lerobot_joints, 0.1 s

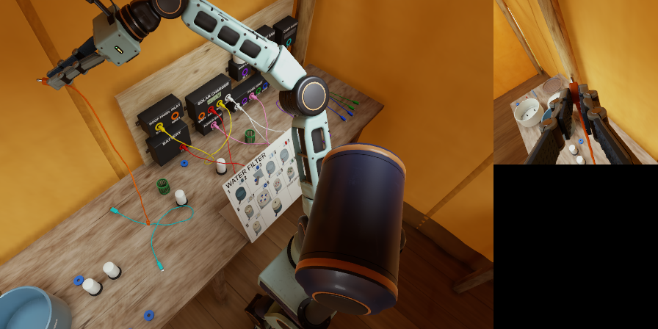R joints 37 42 106 59 -28 63 -20, 581 272 776, 41 80 -44, 89 -46 0, 12. Torso joints 422. Base. Camera -60 385 1229, 39 -41 -82, -72 -70 1
{"j1.pos": 37.3, "j2.pos": 41.7, "j3.pos": 105.6, "j4.pos": 58.6, "j5.pos": -27.5, "j6.pos": 62.7, "j7.pos": -20.5, "grip.pos": 9, "t1.pos": 421.6, "forward.pos": 0.0, "left.pos": 0.0, "turn_left.pos": 0.0}

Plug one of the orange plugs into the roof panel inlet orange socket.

{"j1.pos": 33.0, "j2.pos": 39.2, "j3.pos": 103.0, "j4.pos": 50.4, "j5.pos": -27.7, "j6.pos": 66.2, "j7.pos": -19.9, "grip.pos": 0, "t1.pos": 421.5, "forward.pos": 0.0, "left.pos": 0.0, "turn_left.pos": 0.0}
